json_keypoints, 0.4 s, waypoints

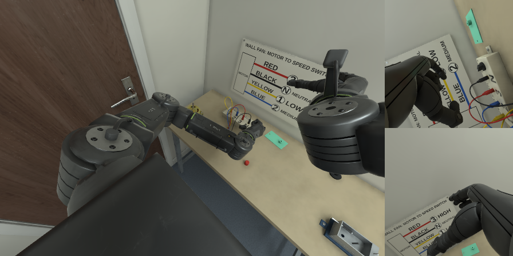R 484 72 471, 63 68 -37, 75 -65 10, 81, tips 13 -10 103, 18 89 104, 3 90 105, -11 90 102, -24 88 86. L 583 181 138, 64 67 -38, -73 68 -6, 29, tips 12 -11 90, 13 -68 91, 5 -37 62, -8 -34 55, -18 -33 50. Camera 105 56 656, 42 45 -79, 72 -69 0
{"right": {"points": [408.1, -9.7, 515.3, 446.3, 104.3, 465.5, 522.1, 39.0, 475.8], "thumb": [12.5, -10.3, 103.3], "index": [17.8, 89.0, 104.3], "middle": [3.3, 89.6, 105.3], "ring": [-10.6, 89.9, 102.2], "little": [-23.6, 87.9, 85.8]}, "left": {"points": [505.8, 101.5, 183.8, 565.2, 197.9, 137.1, 600.8, 165.0, 139.8], "thumb": [12.5, -11.1, 90.4], "index": [13.0, -67.7, 91.5], "middle": [4.9, -36.8, 62.3], "ring": [-8.4, -34.3, 55.1], "little": [-17.6, -33.1, 50.1]}}

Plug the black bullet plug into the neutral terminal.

{"done": true}
